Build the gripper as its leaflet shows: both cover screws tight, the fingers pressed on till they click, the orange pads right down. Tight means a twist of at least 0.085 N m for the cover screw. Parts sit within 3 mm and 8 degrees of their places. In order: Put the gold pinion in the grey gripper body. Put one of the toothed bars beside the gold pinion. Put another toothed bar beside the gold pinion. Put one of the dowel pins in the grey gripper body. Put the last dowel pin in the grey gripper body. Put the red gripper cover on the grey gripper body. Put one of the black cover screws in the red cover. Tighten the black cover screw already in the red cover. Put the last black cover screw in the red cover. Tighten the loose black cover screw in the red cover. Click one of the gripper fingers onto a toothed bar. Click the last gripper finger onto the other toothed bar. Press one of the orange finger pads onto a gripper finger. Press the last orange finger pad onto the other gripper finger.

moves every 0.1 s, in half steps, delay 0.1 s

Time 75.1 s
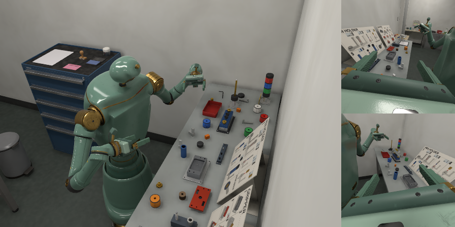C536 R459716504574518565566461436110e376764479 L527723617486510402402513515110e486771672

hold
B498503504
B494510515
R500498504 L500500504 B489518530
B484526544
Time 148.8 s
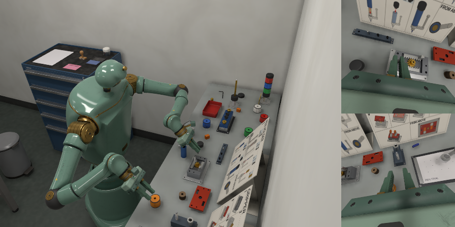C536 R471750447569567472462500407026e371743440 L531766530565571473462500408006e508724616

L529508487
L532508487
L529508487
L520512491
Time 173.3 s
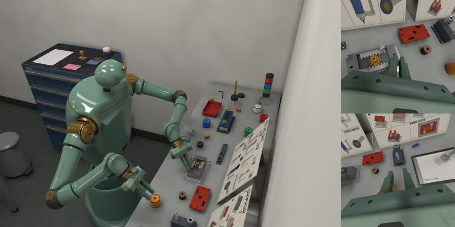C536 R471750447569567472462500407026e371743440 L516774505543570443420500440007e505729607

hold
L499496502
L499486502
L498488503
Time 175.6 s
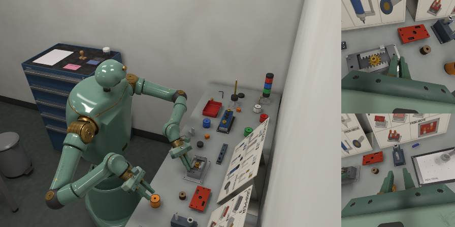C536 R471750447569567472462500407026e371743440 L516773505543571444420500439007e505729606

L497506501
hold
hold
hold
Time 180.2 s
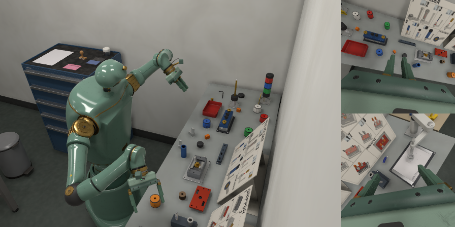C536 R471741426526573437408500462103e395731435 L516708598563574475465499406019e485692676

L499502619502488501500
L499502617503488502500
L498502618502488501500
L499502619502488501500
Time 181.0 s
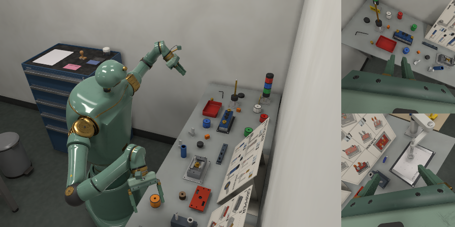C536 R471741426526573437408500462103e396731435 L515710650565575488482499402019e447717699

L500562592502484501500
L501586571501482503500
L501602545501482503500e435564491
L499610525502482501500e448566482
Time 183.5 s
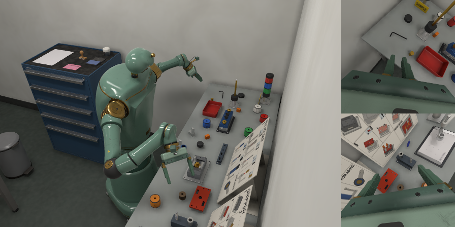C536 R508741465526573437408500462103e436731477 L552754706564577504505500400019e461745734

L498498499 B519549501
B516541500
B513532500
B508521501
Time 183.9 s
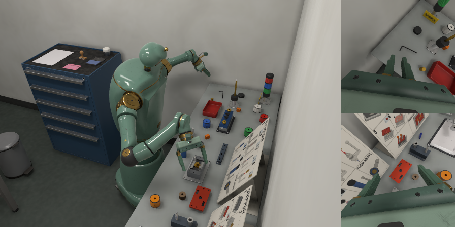C536 R523740481526573437408500462103e449731491 L566754722564577504506500400019e474745748

B504510500
hold
hold
hold
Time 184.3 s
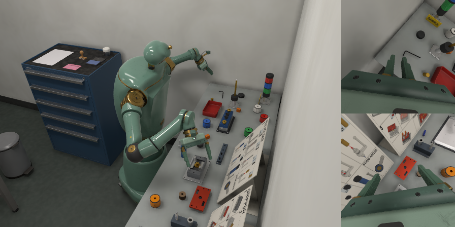C536 R526741484526573437408500462103e451731493 L569753724564577504506500400019e476745750

hold
R499500490500508500500
R501500475502516501500e511486497
R502502462502526501500e517476496
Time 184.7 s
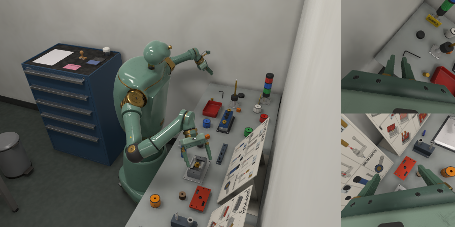C536 R526741483525573437407500463103e451731493 L569754725564577504506500400019e476745750

R502504454502534501500e520474498
R502512454504536500500e523476500
R500520458504536500500e523478500
R500534462503536499500e522486502
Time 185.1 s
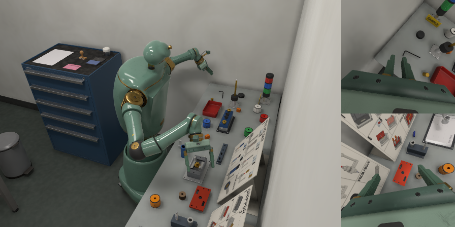C536 R527743473508575435401500489103e457724493 L569754724564577504506500400019e476745750

R501546468503536499500
R497562477503536499500
R497580486503536499500
R495596492503534499500
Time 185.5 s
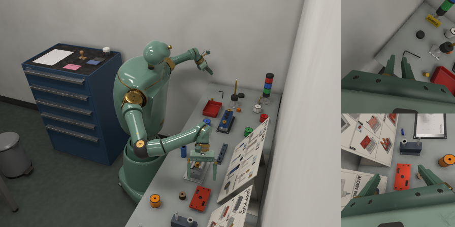C536 R527752467492577436401500512103e461725494 L569754724564577504506500400019e476745750

R496602500503532499500
R495584504503526499500
R495558504503518499500
R496532502501508498500
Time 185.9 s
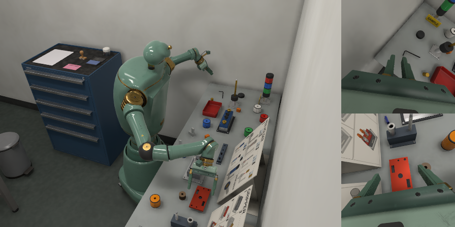C536 R526773466477578442407500537103e466733498 L569754724564577504506500400019e476745750

R499512502
R500502500
R500500500500500500500
hold
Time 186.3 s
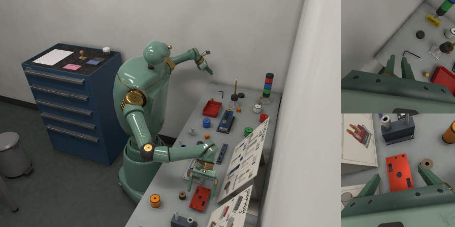C536 R526776466476579443408500539103e466734498 L569754724564577504506500400019e476745750

hold
R498506499
R498516499500500500481
R498522499
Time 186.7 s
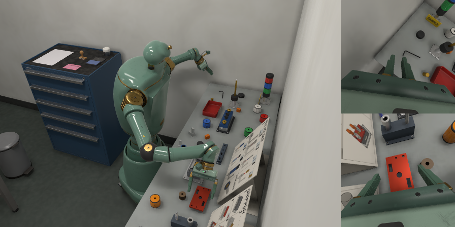C536 R526777466476579443408500539101e466735498 L569754724564577504506500400019e476745750

R499522497
R498518499
R500512500
hold
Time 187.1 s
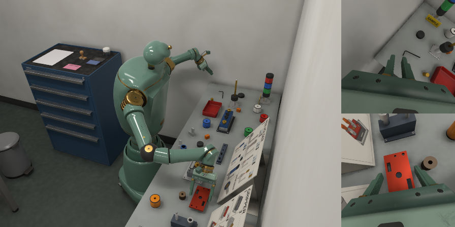C536 R525781466476579443408500539084e466736499 L569754724564577504506500400019e476745750

R500502500
R499500502
hold
R500498500500500500460
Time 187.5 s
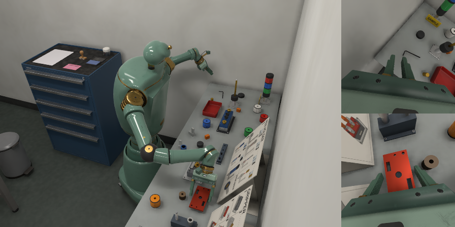C536 R526782466476579443408500539084e466736499 L569754724564577504506500400019e476745750

R500498500500500500460
R500498500500500500460
R500498500500500500490
R500498500501500498490
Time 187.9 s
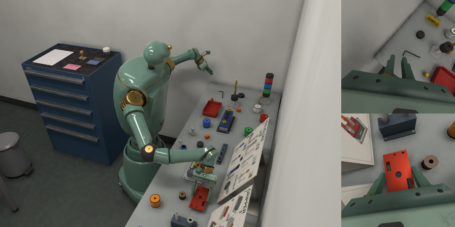C536 R526782466476579443408500539069e467736499 L569754724564577504506500400019e476745750

R500494500501500498490
R497488501500500500500
R497476501
R500468500
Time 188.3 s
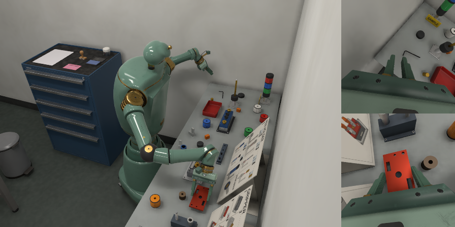C536 R526780466476579443408500539069e466735498 L569754724564577504506500400019e476745750

R500468500
R500474500
R500484500
hold
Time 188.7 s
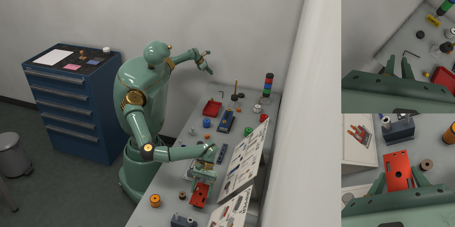C536 R526775466476579443408500539069e466734498 L569754724564577504506500400019e476745750

hold
R499498502
hold
R499494502
R500476504
R501456514
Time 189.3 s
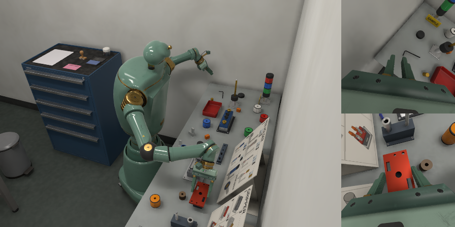C536 R526774466476579443408500539069e466733498 L569754724564577504506500400019e476745750

R504446540e506456490
R505448569e512432488
R506466590e520422494
R506484605e531422503
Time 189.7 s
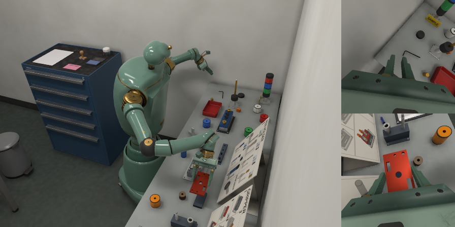C536 R527764479477579443408501538069e469720495 L569753724564577504506500400019e476745750

R506496609e542426512
R506498609e550428521
R506498612
R506498612500502500500
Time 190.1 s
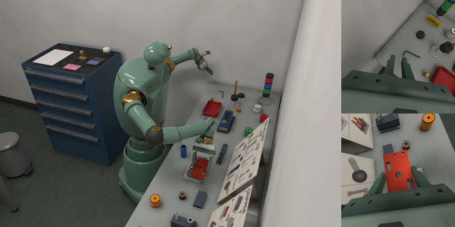C536 R528763499477579443408500538069e475709498 L569754724564577504506500400019e476745750

R507502610
R507506603e561462549
R504512578
R503516549
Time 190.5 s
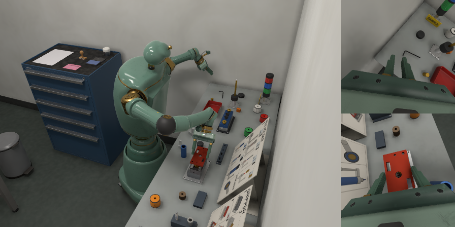C536 R529765522476578443408501539069e490700508 L569754724564577504506500400019e476745750

R501516522
R500508507
hold
hold
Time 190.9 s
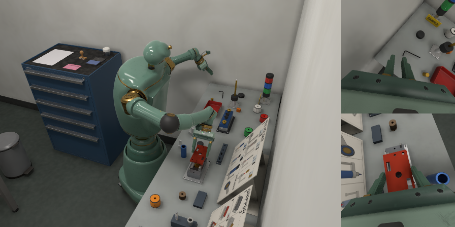C536 R530767525476579443408500539069e492701510 L569754724564577504506500400019e476745750

hold
hold
R495498492
R492500483
R487500471
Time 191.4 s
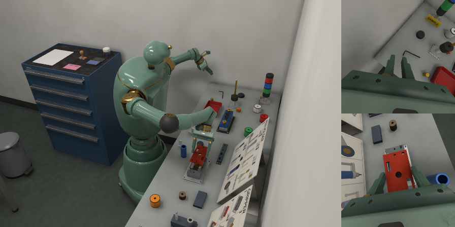C536 R529767524476579443408500539069e492701509 L569754724564577504506500400019e476745750

R484500465
R484502462
R485506467
R490510478
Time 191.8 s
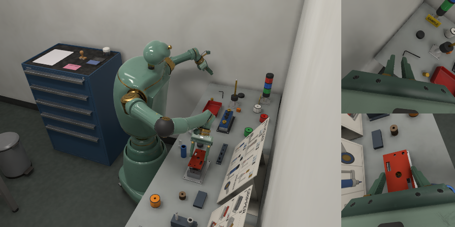C536 R526768516476579443408500539069e485703504 L569754724564577504506500400019e476745750

R495514490
R498512496
R498510499
R498508499
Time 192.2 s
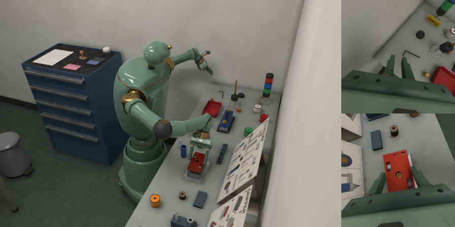C536 R525771514476579443408500539069e484705503 L569754724564577504506500400019e476745750

R500506500
hold
hold
R499506502
R499508502
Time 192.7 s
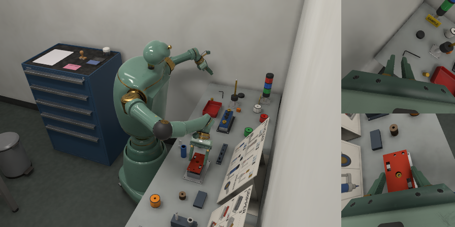C536 R525772514476579443408500539069e484705503 L569754724564577504506500400019e476745750

R500514500
R498520499
R500524500
R500526500
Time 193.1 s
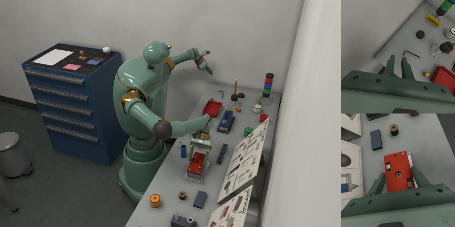C536 R525772514476578442408501539069e485706503 L568753725564577504506500400019e476745750

R498528499
R499526497
hold
hold
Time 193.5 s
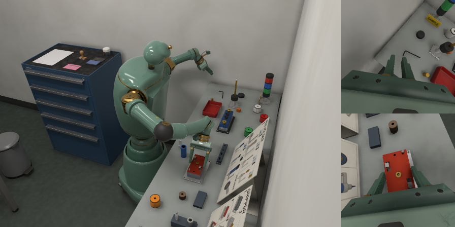C536 R525775514476578443408500539069e485708503 L569754725564577504506500400019e476745750

hold
R498502499
R498502499501500498514
R498500499500500500512
hold
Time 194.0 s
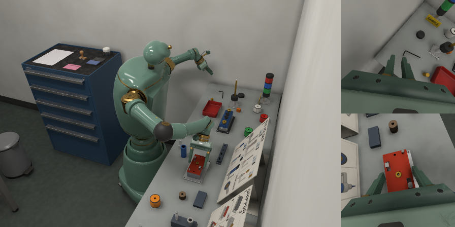C536 R525776514476578443408500539081e485708503 L569754724564577504506500400019e476745750

hold
R499496502
R500484500
R502466501503498499500
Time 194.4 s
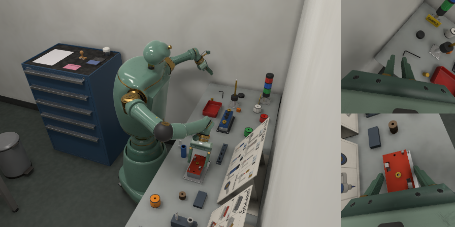C536 R525774514476578443408500539081e485707503 L569754724564577504506500400019e476745750

R510450506507496497500
R519444512510492495460e490480494
R535462519518486494460e495500497
R546486524523480493465
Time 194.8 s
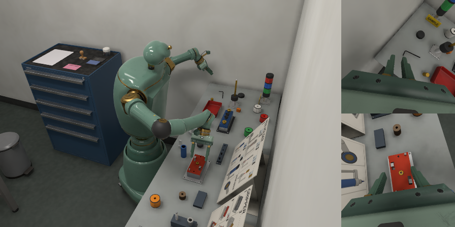C536 R528765516481582446406500534051e483703503 L569754725564577504506500400019e476745750

R552498527526478492500
R550502529528478493500
R552504527528478493500
R550504529528478493500
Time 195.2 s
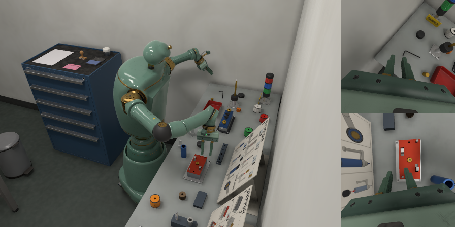C536 R539764522491592461402499519032e484708503 L569754724564577504506500400019e476745750

R549504530528478493500
R551504531528478496500
R549508530530478497500
R548514529529478499500
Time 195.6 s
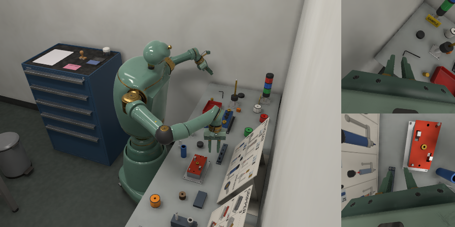C536 R551765529499598483400499501032e487715505 L569754724564577504506500400019e476745750

R541532525524480499500
R531552522522482499500
R518556513516488501500
R506548506510494499500
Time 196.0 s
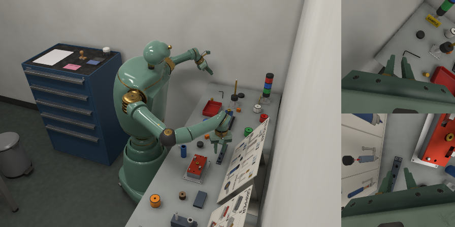C536 R558773533499600497401499490032e490721508 L569754724564577504506500400019e476745750

R501530503
R499514502
hold
hold
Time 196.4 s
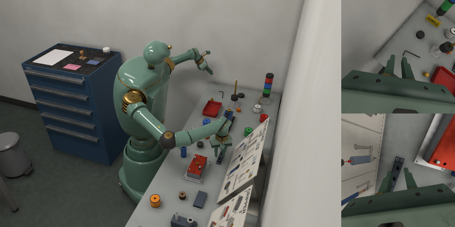C536 R558778533500600500401500488032e490726509 L569754724564577504506500400019e476745750

hold
R500504496500500500492
R500510493
R500516493
R500516496
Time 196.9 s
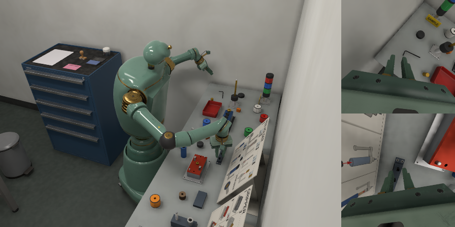C536 R558779533500600500401500488024e490727509 L569754724564577504506500400019e476745750

R501514498
R500508500
hold
R498500499
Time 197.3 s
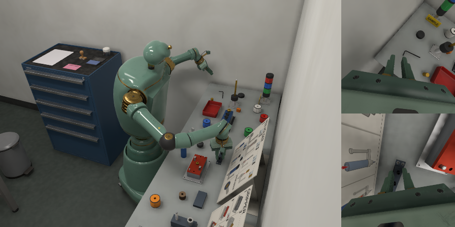C536 R558783532500600500401500488024e489729510 L569754724564577504506500400019e476745750

hold
hold
R499498502500500500476
hold
hold
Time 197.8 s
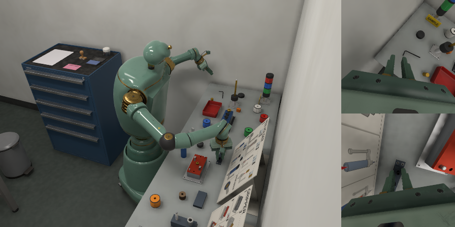C536 R558783532500600500401500488008e489729510 L569754724564577504506500400019e476745750

R500500500
hold
R500494500
R500488500
R500478500
R497470501
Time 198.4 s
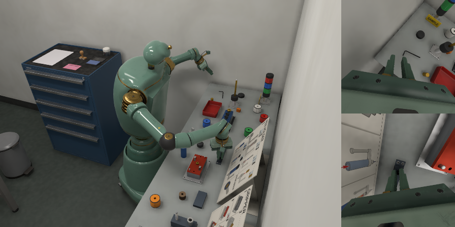C536 R558781532500600500401500488008e490727510 L569754724564577504506500400019e476745750

R497468501
R498474499
R500486500
hold
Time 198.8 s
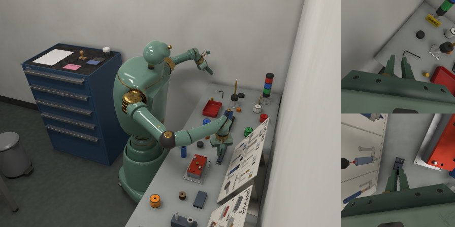C536 R558776532500600500401500488008e490725509 L569754724564577504506500400019e476745750

hold
hold
R497478501500496500500
R493458500500492500500
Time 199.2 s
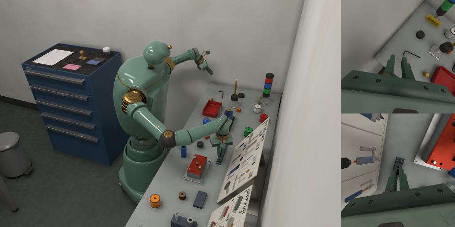C536 R558775532500600500401500488008e490725509 L569754724564577504506500400019e476745750

R478442498500484500500
R462438498500476500500
R445452497500470500500
R437472496500466500500
